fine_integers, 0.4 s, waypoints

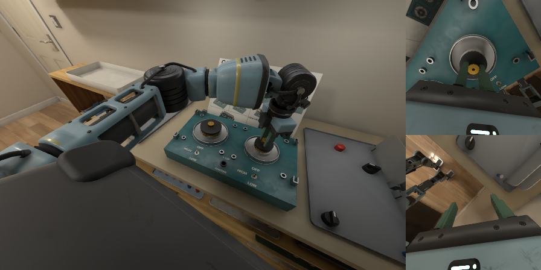R 365 -329 219, 0 1 -100, 87 -50 -1, 76. L 548 37 118, 0 -1 -100, -78 -63 1, 23. Base. Head 34 46. Camera 162 45 473, 58 38 -72, 55 -83 0
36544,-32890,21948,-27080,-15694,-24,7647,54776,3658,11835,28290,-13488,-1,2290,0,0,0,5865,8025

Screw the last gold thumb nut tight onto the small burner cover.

36536,-32866,21941,-27079,-15695,-22,7647,54721,3739,11735,28292,-13486,-1,3390,10,-16,2,5860,8025
